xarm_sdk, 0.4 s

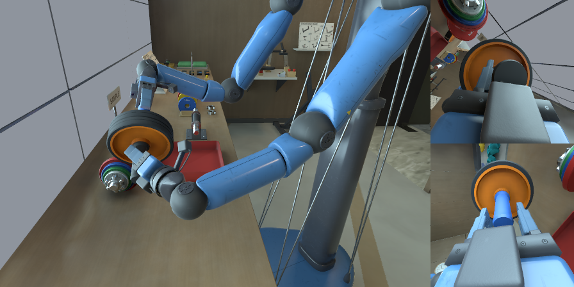R 621 -114 265, 25 88 -39, 16 -44 -89, 58. L 668 20 201, 31 -95 4, 58 23 79, 36. Base. Camera 727 637 524, -37 -82 -43, -91 40 2
right.set_servo_cartesian([620.9, -114.4, 264.9, -113.8, -14.7, -9.7])
right.set_gripper_position(524)
left.set_servo_cartesian([668.1, 19.8, 201.2, 86.7, 38.1, 16.1])
left.set_gripper_position(330)
base.move(0.0, 0.0, 0.0)

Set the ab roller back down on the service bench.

right.set_servo_cartesian([602.7, -202.0, 274.0, -119.9, -14.2, -8.0])
right.set_gripper_position(551)
left.set_servo_cartesian([646.4, 45.8, 188.4, 92.0, 39.3, 18.0])
left.set_gripper_position(0)
base.move(0.1, -0.1, 0.0)
